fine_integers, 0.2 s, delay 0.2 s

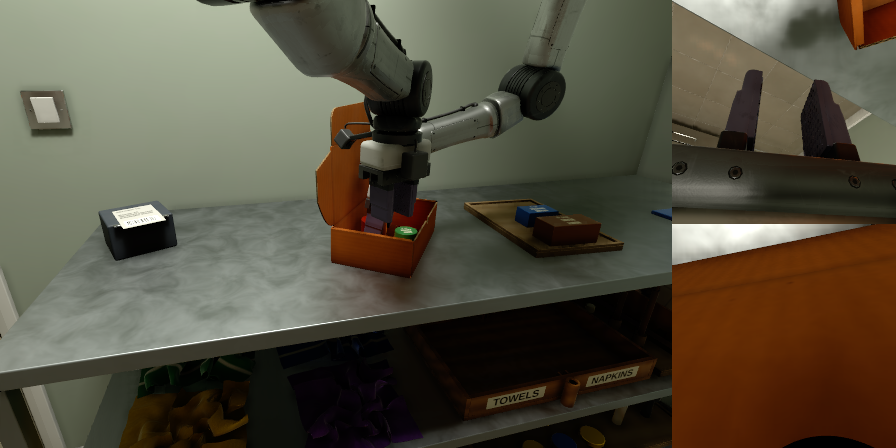R 220 79 34, 15 9 -99, 52 -86 0, 55. L 40 216 152, 1 0 -100, 1 -100 0, 33. Base. Camera -359 606 347, 76 -54 -37, -58 -81 0
22035,7935,3384,-29747,-8303,-2583,5520,3968,21593,15160,31415,117,120,3287,0,0,0

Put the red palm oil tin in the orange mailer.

21991,7877,3366,-29732,-8301,-2594,7020,3975,21600,15159,31413,116,120,3287,-3,14,-1
